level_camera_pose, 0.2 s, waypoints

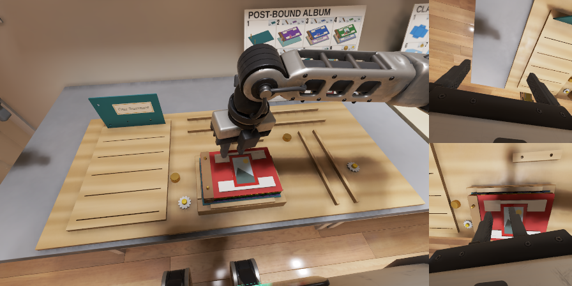R 42 350 253, -11 99 8, 95 8 29, 32. L -480 249 262, 0 100 0, 99 0 11, 110. Base. Head -7 52. Camera 464, 0 79 62, 100 0 0
R510588313489599508595508529032 L380562316500600500599500511110 B500500500 E500500

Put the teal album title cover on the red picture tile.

R493585331458589516569520569032 L380562315502600501599498511110 B501500500
